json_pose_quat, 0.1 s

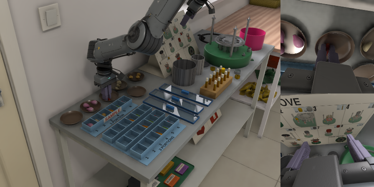R 349 -277 255, 48 -7 -87, 8 -99 12, 94. L 442 281 17, 0 0 -100, -7 -100 0, 9. Base. Camera -356 1075 739, 51 -67 -53, -80 -60 0
{"right": {"position": [0.349, -0.277, 0.255], "rotation": [0.051, 0.967, 0.053, 0.246], "gripper": 0.094}, "left": {"position": [0.442, 0.281, 0.017], "rotation": [0.001, 0.999, -0.033, -0.001], "gripper": 0.009}, "base": [0.000, 0.000, 0.000]}

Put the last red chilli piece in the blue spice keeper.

{"right": {"position": [0.349, -0.277, 0.256]}, "left": {"position": [0.442, 0.281, 0.021]}}
